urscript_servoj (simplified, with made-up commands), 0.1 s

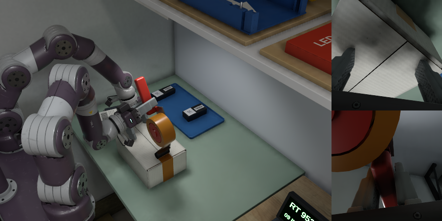R joints -39 2 62 108 42 -92 -31, 464 -57 314, 99 -7 15, 13 89 -43, 26. L joints -13 27 31 87 23 29 -75, 477 50 119, 9 -22 -97, 93 37 0, 94. Torso joints 781. Base. Camera -114 -816 1027, 51 60 -62, 74 -67 -4
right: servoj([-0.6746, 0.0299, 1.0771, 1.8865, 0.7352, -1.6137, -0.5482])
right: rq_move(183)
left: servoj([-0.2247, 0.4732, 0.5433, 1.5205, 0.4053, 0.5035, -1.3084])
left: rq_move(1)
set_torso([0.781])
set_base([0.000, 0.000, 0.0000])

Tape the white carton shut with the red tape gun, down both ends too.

right: servoj([-0.6772, 0.0375, 1.0776, 1.8767, 0.7352, -1.6106, -0.5386])
right: rq_move(211)
left: servoj([-0.2247, 0.4797, 0.5515, 1.5211, 0.4116, 0.4952, -1.3169])
left: rq_move(0)
set_base([0.000, 0.000, 0.0001])
